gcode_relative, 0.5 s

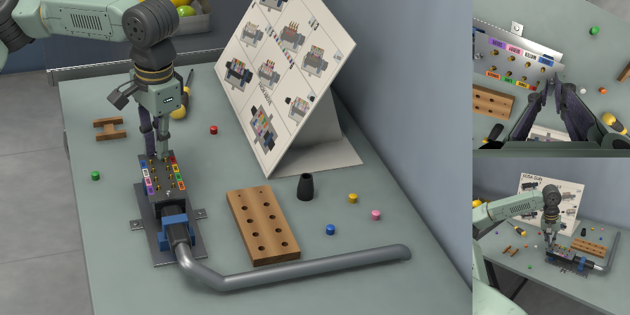R 660 29 87, 0 0 -100, -37 93 0, 12. Camera 521 -1103 905, 19 78 -60, 97 -24 0

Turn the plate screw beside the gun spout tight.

G91 G1 X-5.8 Y3.3 Z0.0 A0.1 B-0.1 C59.7 S0.0
